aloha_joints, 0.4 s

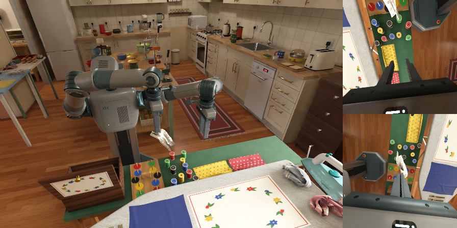R joints 133 -12 -105 60 -42 93 -19, 528 189 1101, 1 1 -100, 100 -6 0, 2. L joints 120 63 -94 99 108 -110 -54, 532 432 1015, 0 -1 -100, -100 5 0, 41. Torso joints 525. Base. Camera 1224 57 1633, -81 24 -54, 30 95 -3
[2.103, 1.095, -1.644, 1.734, 1.889, -1.913, -0.935, 0.32, 2.330, -0.215, -1.825, 1.041, -0.734, 1.619, -0.329, 0.01, 0.525, 0.000, 0.000, 0.000]

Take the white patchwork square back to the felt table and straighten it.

[2.102, 1.089, -1.642, 1.735, 1.891, -1.912, -0.927, 0.32, 2.331, -0.207, -1.825, 1.054, -0.735, 1.616, -0.327, 0.00, 0.525, 0.000, 0.000, 0.000]
